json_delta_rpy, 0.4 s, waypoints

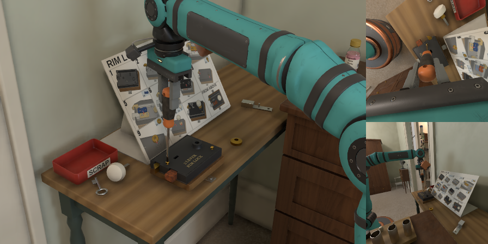R 698 141 227, 0 0 -100, 97 23 0, 31. Base. Camera -200 497 725, 79 -35 -50, -40 -92 1

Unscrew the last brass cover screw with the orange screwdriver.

{"arm": {"position": {"x": -3.7, "y": 1.6, "z": -3.7}, "rotation": {"roll": -0.1, "pitch": 0.3, "yaw": -48.9}, "grip": 0.21}, "base": {"forward": 0.0, "left": -0.2, "turn_left": 0.0}}
